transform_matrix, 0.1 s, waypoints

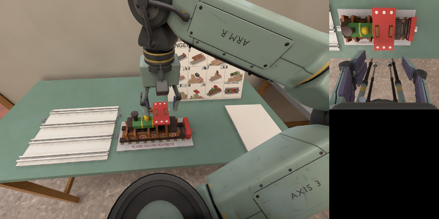R 495 -19 224, 0 -1 -100, 0 -100 1, 72. Base. Head -5 48. Camera 235 -7 500, 67 -6 -74, -8 -100 0
matrix: 1.000 -0.001 0.002 0.495 -0.001 -1.000 -0.008 -0.019 0.002 0.008 -1.000 0.224; gripper: 0.072
base: 0.000 0.000 0.000
head: -0.084 0.836

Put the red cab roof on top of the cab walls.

done
